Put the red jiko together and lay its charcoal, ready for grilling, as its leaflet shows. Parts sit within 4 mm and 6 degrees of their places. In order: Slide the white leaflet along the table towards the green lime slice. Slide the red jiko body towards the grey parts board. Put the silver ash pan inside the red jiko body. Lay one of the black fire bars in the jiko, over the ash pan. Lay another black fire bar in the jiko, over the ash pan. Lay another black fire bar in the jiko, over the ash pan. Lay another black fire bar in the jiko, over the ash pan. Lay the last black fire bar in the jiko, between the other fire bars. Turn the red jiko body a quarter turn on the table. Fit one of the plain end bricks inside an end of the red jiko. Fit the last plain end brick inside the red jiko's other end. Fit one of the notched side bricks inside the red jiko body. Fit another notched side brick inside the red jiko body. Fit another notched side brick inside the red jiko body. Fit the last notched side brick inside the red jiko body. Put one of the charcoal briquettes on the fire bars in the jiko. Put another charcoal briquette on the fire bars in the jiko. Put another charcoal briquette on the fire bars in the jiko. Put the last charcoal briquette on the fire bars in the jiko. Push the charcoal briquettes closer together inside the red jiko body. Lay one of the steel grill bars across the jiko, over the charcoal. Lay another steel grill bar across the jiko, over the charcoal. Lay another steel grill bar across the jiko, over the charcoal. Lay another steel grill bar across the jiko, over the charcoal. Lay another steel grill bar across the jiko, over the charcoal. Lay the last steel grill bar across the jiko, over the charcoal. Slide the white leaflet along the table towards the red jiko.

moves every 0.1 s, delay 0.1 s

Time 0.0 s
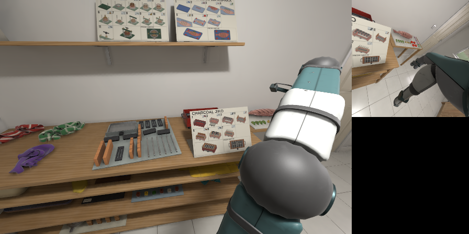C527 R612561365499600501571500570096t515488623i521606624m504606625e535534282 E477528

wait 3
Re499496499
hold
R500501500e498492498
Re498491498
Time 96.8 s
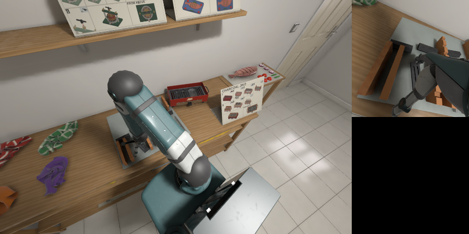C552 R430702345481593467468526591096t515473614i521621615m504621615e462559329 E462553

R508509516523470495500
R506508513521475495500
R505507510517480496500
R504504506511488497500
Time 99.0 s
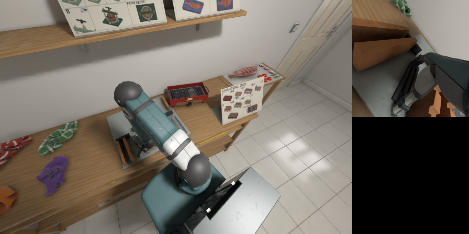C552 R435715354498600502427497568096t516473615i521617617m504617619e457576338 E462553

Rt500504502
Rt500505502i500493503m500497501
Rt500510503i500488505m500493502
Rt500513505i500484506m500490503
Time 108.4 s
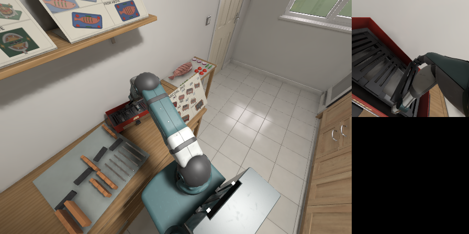C552 R418688429503600506439497579096t515477617i521613620m504614621e472575350 E462553

hold
hold
hold
R501509499
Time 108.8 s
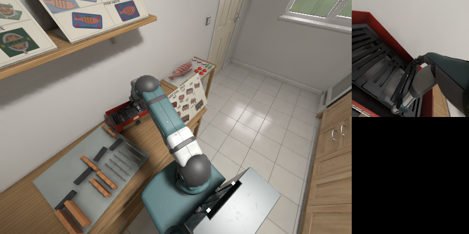C552 R417691430503600507439496579096t515477617i521613620m504614621e471579352 E462553

R502517498
R502517498
R500510500
R500505500
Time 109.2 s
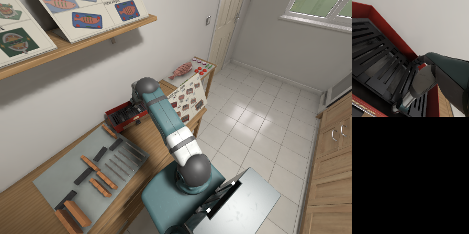C552 R418697429503600507439496579096t515477617i521613620m504614621e471582352 E462553

hold
hold
R500500500t503507503i500489504m500494501
Rt499502501i500496501m500498500
Rt497499499i500501499m500501499
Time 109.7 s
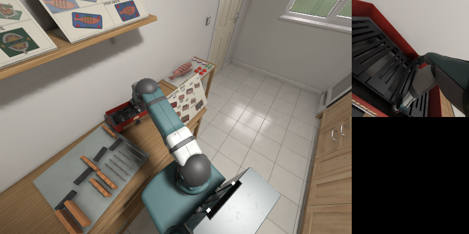C552 R418698429503600507439496579096t516476617i521613620m504613621e470584353 E462553

Rt500497498i500503498m500504498
Rt500496497i500505497m500505497
Rt498496496i500507495m500507495
Rt500499498
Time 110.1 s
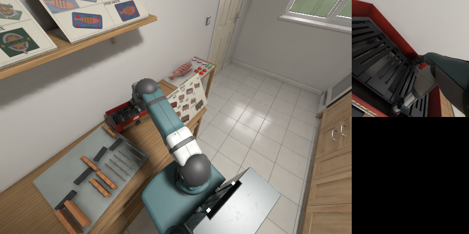C552 R418698429503600507439496579096t516473615i521616618m504617619e470584353 E462553

R501499500t500501500i500502498
R501490500
R500479500
R500473500
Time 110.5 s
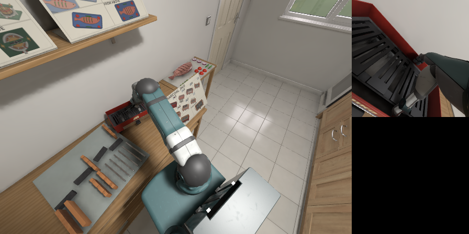C552 R418697429503600507439496579096t514473614i521621614m504622616e471582353 E462553

R500474499499501500500
R500482500
hold
hold
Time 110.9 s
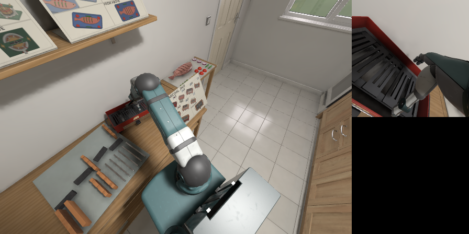C552 R418687429503600506440497580096t515473614i521621614m504622616e472576351 E462553

hold
Ri500500501
Rt501502502i500497503m500498501
Rt503507505i500490507m500493505
Rt500512507i500488508m500490507
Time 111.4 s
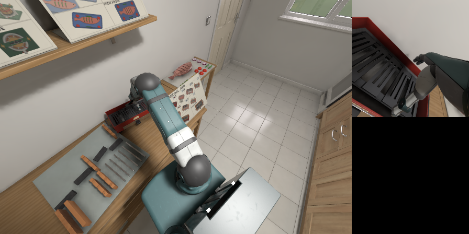C552 R418687429503600506440497580096t515473614i521620615m504622616e472576350 E462553

Rt499512507i500489506m500490507
Rt501508504m500491505
Rm500494503
Rt500502501i500499501
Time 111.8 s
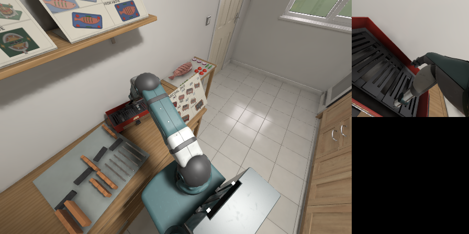C552 R418687429503600506440497580096t515486622i521607623m504610624e472576350 E462553

hold
hold
Rt499500500 E508500
E532501
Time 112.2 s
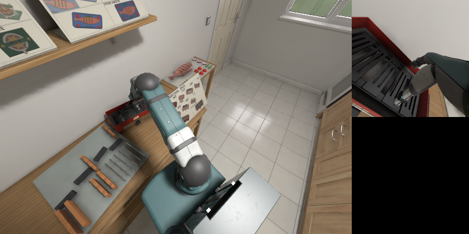C552 R418687429503600506440497580096t516488623i521606624m504607625e472576350 E462553

E566503
E600505
E622506
E629506
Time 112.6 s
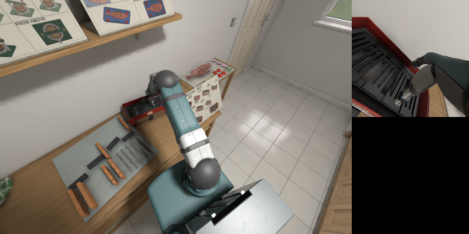C552 R460687442504600505457497590096t515487623i521606624m504607625e496575354 E474554

E617505
E588504
hold
hold
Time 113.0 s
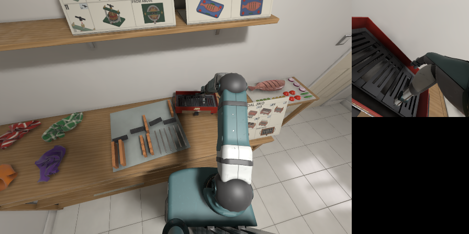C553 R563686436506600503505497600096t515487623i521606624m504607625e553575341 E502555

hold
hold
hold
hold
hold
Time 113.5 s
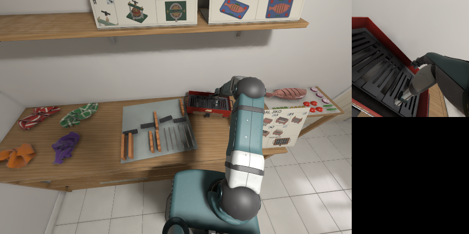C554 R579686430506600502514497599096t515487623i521606624m504607625e561575336 E507555

R500498500
R500493500e500493500
R500484500e500484500
R500477500e500477500
R500474500e500475499
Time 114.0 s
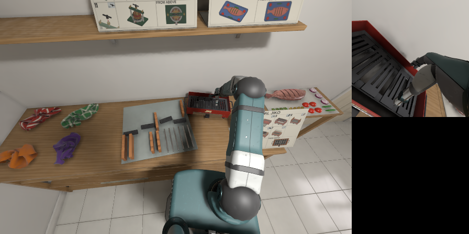C554 R579686430506600502514497599096t515487623i521606624m504607625e561576336 E507555

R500474500e500475499
R500478500e500477500
R500485499e500483501
hold
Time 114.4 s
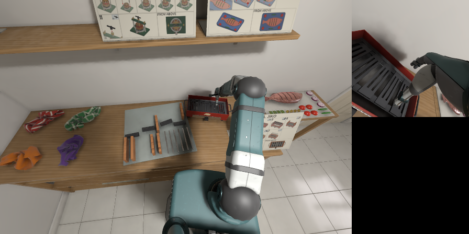C554 R579685430506600502514497599096t515487623i521606624m504607625e561575336 E507555

R500499500
hold
hold
hold
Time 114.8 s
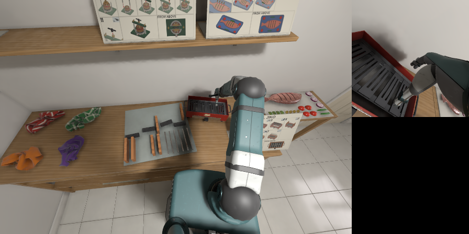C554 R579686430506600502514497599096t515487623i521606624m504607625e561575336 E507555

R487502494498498501500t500501500i500495501
R472504487495497502500t500506502i500492503m500498501
R457506480492495503500t500504501i500497501m500495500
R447507476490494503500
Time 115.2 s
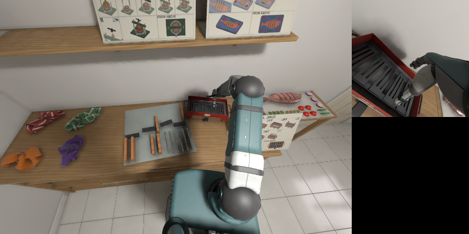C554 R572687426505600498511501599096t515491624i521600626m504606626e559573336 E507555

R441508474489493503500
R439509473488493503500
R438508473488492502500
R441508474489492502500
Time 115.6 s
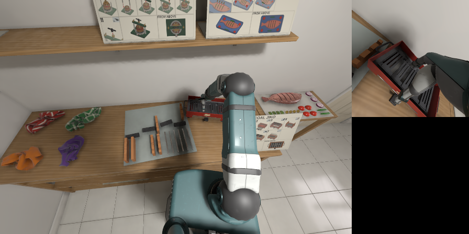C554 R548690415502599483501517599095t515492624i521601626m504602625e549570335 E507555

R449507478491494501500
R461506483492495501500
R477503491
hold
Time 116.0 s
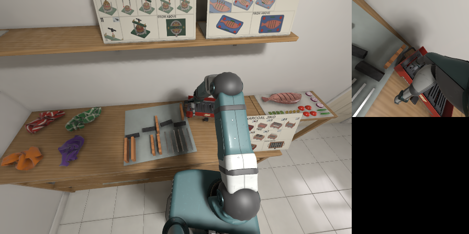C554 R530693406503596472492529595095t515492624i521601626m504602625e540569335 E507555

R498500499
hold
R499502500501500500500
R499512499506500500500
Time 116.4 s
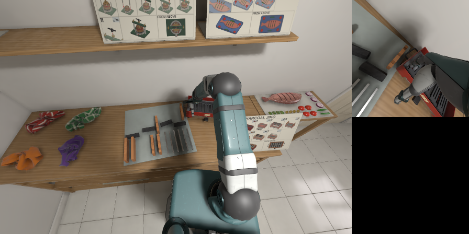C554 R529693406503596471492529595095t515492624i521601626m504602625e538569335 E507555

R499523497512500501500
R499530496511500501500
R498530496506499501500
R496520493502499500500
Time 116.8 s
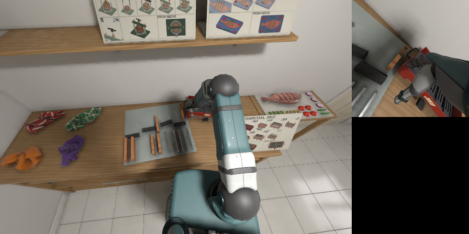C554 R528703406501599483491517598095t515492624i521601626m504602625e538572336 E507555

R496507488501499500500
R499500482
R502500475
R504501468i501492503
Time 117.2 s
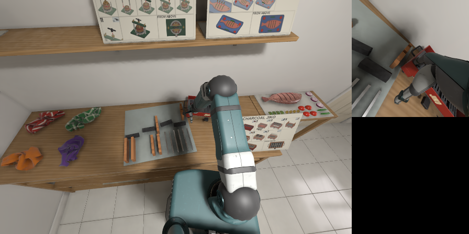C554 R527706401501599485490515598096t515492624i520611622m504605625e537574336 E507555

R506501461i501486505
R509501458498501500500i501481507m500491501
R510501458i500478507m499488501
R512502459499502500500i500477507m499487502
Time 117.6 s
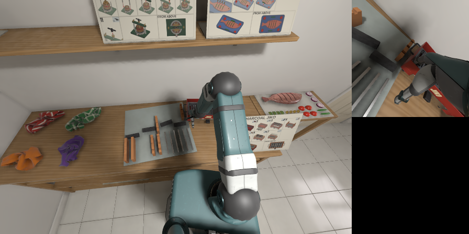C554 R530705389501599486491514599096t515492624i522613621m505609624e538569334 E507555

R514502460498502500500i499477506m499487502
R516502460498503500500i499479505m499487501
R517502460498503500500i498480504m499486501
R519502461498504500500i498481504m499486501
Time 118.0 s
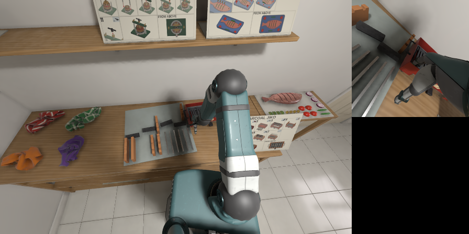C554 R534705376501599486494514599096t515492624i523603625m505606625e540565331 E507555

R521502462498504500500m499486501
R522502462497505500500i498484503m499486501
R523502461497506500500m498484501
R524502460497506500500m498482501
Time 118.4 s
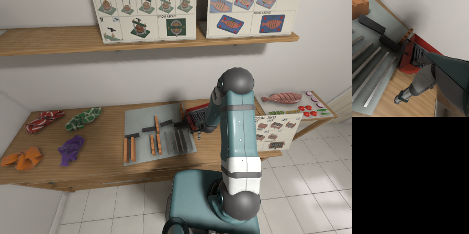C554 R540705364500599486499514599096t515492624i522602625m505607624e544562329 E507555

R525502460497506500500i498484503m498481501
R525502461497507500500m498479501
R525502461498508500500m498477501
R526502461498509500500i498487502m498476501
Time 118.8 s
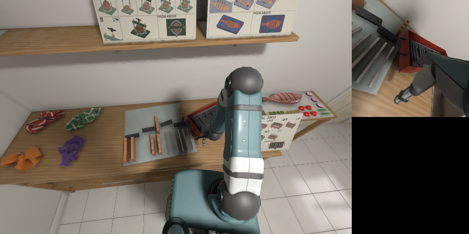C554 R548705353499599486507514599096t515492624i521598626m505608624e549561329 E507555

R527502462497509500500i498489502m497475501
R525502465497509500500i499492501m497474501
R523502468498509500500i499495501m497473501
R521502471498508500500i499498500m496472500
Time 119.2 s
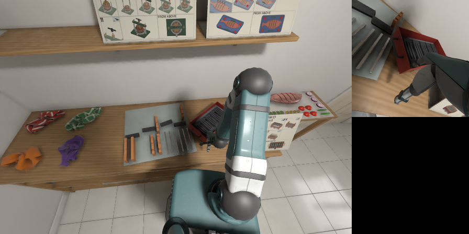C554 R555706344498599487517513598093t515492624i520593628m506608624e556561328 E507555

R520501474497508500500i499500500m496470500
R519501476497508501500i500502499m495469500
R518501479498507501500i500504499m495468500
R514502483498505500500i501507498m495468500
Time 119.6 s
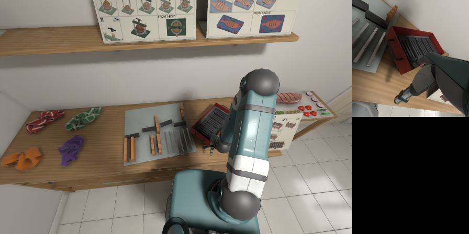C554 R560706338497599487524514596093t515492624i520593627m507607624e561562328 E507555

Ri501507499m495470499
Ri501505499m495475498
Rm495478498
Rm495480499
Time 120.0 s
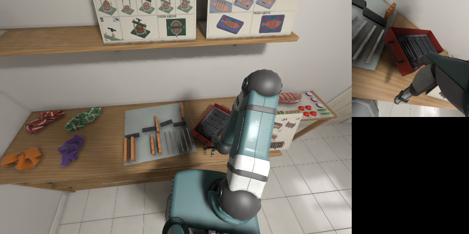C554 R561706336497599486525514596091t515492624i521601626m505596625e563562328 E507555

Rm495482499
Rm495484499
R506500492m496486499
Ri501506498m496487499
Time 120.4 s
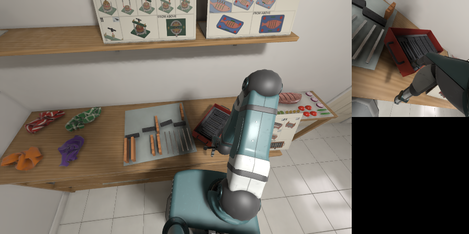C554 R561706336497599486525514596089t515492624i521598627m503594626e563562328 E507555

Rm497488500
R505498497i501507498m497489500
R502495505499500501500i500507497m497491500
R500487515499498500500i500502499m497492500
R500476524499498500500i500499500m498497500
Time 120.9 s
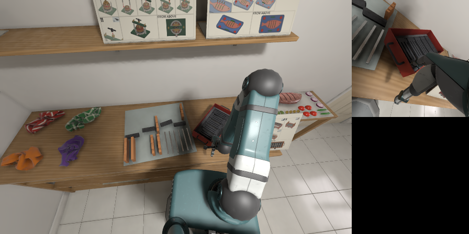C554 R561705337496599485525515596090t515492624i521603625m502592626e562561327 E507555

R504474536500498500500m501507500
R509482549m503512499
R514491558500500500500m504512499
R516496562
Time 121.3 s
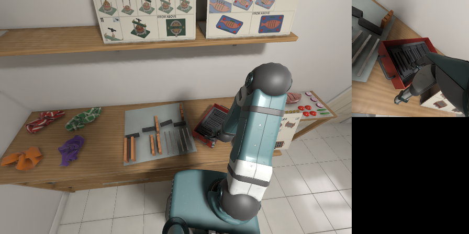C554 R562697352497599485522515596089t515492624i521598627m501594626e559553322 E507555

R517498562500501500500
R517498561
R517498561
R517499561
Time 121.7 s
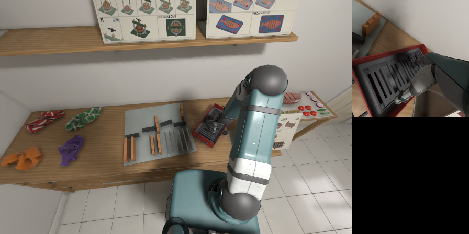C554 R569695377496599484523516596093t515492624i521598627m504601625e560557325 E507555

R517499560501501500500
R516499558
R514499552
R512499542
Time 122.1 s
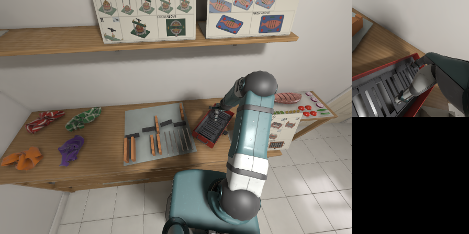C554 R575695401496599484523517596093t515492624i521598627m504601625e562567331 E507555

R508499528
hold
R501499503
R500500499
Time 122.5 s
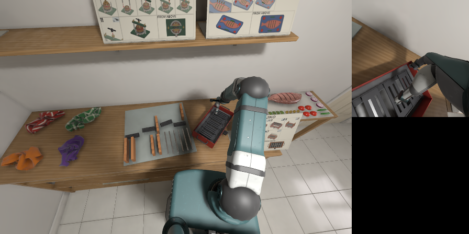C554 R579695414496599484524516596093t515492624i521598627m504601625e563574335 E507555

hold
R500507499
R500517500
R500525500
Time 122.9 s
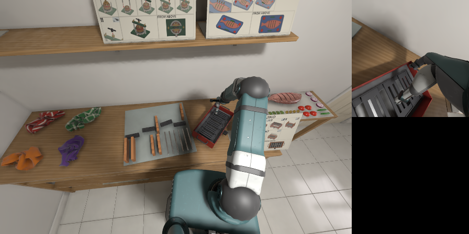C554 R579695414496599485524516596093t515492624i521598627m504601625e563574335 E507555

R500528502
R499522505
R496511508500499500500
R493502512500498500500
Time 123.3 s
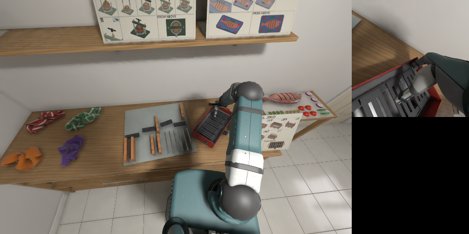C554 R579706414496599485523516596093t515492624i521598627m504601625e564582338 E507555

R490499514501498500500
R486500516501497500500i501507498
R480500520500496500500
R473500523500494499500i504515496
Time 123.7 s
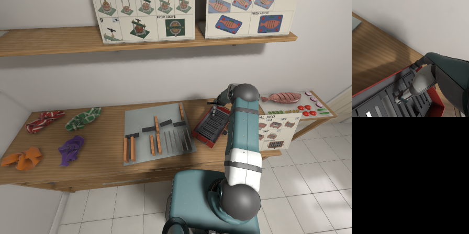C553 R576706419496599485522516596089t515492624i516590628m504601625e562585341 E507555

R468500526500493499500i506517496
R464500527500493499500i508519495m500502500
R462500525500493499500i509522494m500503500
R461500522500492499500i510522493
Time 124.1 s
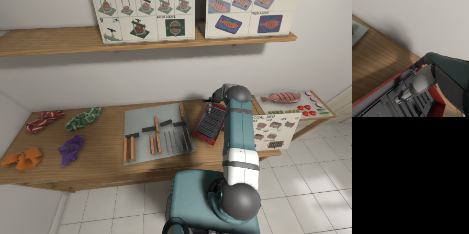C553 R567706426497599484516516597087t515492624i515589628m505599626e557590343 E507555

R460500520500492499500i511524492m499504499
R458500518500492499500i512523491
R458499516501492499500i512522491
R458498514501492499500i512517492m499503500
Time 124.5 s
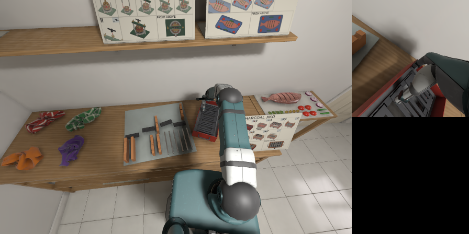C554 R555707431498599484509516598093t515492624i517598626m504602625e551594344 E507555

R459498511500493499500i513514494
R460498509500493499500i513513495
R462497508501493499500i514513495
R466498506501493499500i514512496
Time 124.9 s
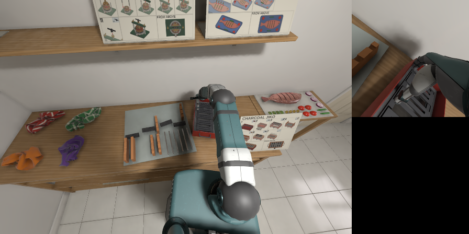C554 R543707434499599484502516599096t515492624i519605622m503603625e545596345 E507555

R470498505501494499500i515509497m500501499
R473498504500494499500i514507498
R474498504500494499500i512503499m501500499
R477498503i510499501m501501500
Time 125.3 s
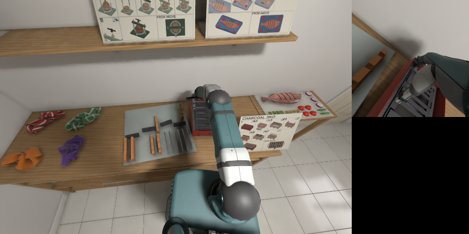C554 R535707435499599484498516599096t515492624i522609622m503602625e542597345 E507555

Ri510498501
Ri510498501
Ri509498500m500505499
Ri508497501
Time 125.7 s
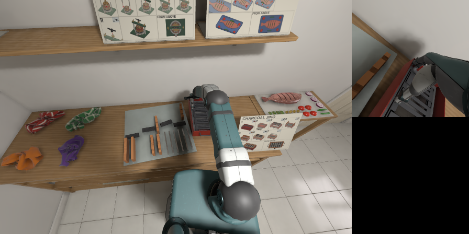C554 R532706435500599484497516599095t515492624i523606624m505599626e540597344 E507555

R491498500t500508500i502495501m499495499
R496493498501498499500t500513500i499485501m499489499
R500486494t500512500i498485501m500488500
R495476488500496499500t500512500i499488500m500488500
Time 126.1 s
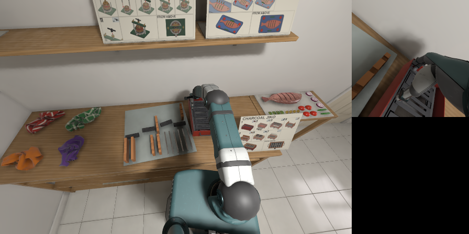C554 R532706435500599484496516599082t515499624i522599625m504593625e541596344 E507555

R484472481498493498500t500513500i499489500m500488500
R467482473496488497500t500513500i500488500m500488500
R452494465496484496500t500511500i500488500m500495500
R445501461496481495500t500502500i500490500m500495500
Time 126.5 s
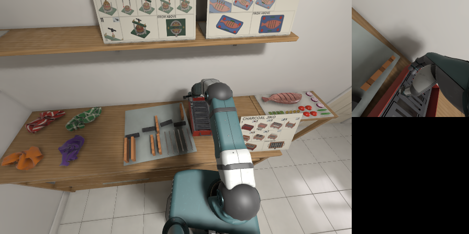C554 R527697428504598483488517598050t515515624i521582626m504578625e537584341 E507555

R444502460496480495500t500502500i500495500
R444502459495480495500m500499500
R443502459495480495500t501511498i500494499m500497499
R442502459496480496500t500504500i500496500m500498500
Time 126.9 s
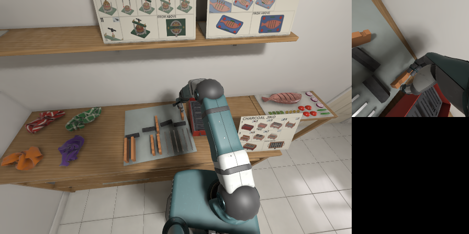C554 R505697412516597481463524590039t515519624i521573626m504573625e526577336 E507555

R442503458496479496500t500509498i500493498m500496499
R443502459496479495500t499496501i500503501m500501501
R443502459496478495500i500504501
R443502459497478495500
